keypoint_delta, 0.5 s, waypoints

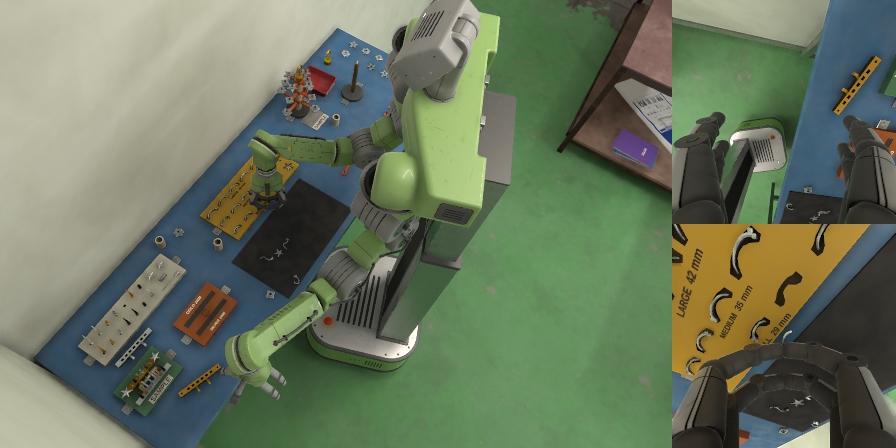R -87 1469 835, 2 98 -20, 99 0 11, 0, tips 18 -7 131, 18 6 131, -18 5 130, -18 -6 130. L -90 1377 284, 0 100 0, -93 0 38, 126, tips 18 74 147, 18 -74 147, -18 -74 147, -18 74 147. Base. Camera 1505, 8 88 47, 100 -9 0

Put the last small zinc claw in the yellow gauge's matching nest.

R497511548478501514475501494t500507495i500487492m500489493r500511493 L500500500 B500500500
